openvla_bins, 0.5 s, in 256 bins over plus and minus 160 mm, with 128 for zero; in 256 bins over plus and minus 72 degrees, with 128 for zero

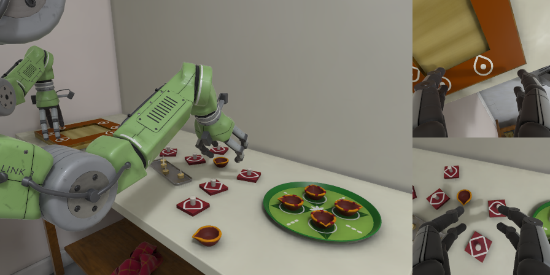R 52 35 772, 30 56 77, 89 12 -44, 61, tips 18 -38 147, 18 39 147, -18 38 146, -18 -38 146. L -563 -28 1069, 3 94 34, 34 31 -89, 126, tips 18 74 147, 18 -74 147, -18 -74 147, -18 74 147. Base. Camera 360, -1 -95 -31

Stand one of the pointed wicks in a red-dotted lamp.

46 135 134 126 111 124 124 128 128 128 128 128 128 128 128 128 128 128 128 128 128 128 128 128 128 255 128 128 128 128 128 128 128 128 128 128 128 128 128 128 128
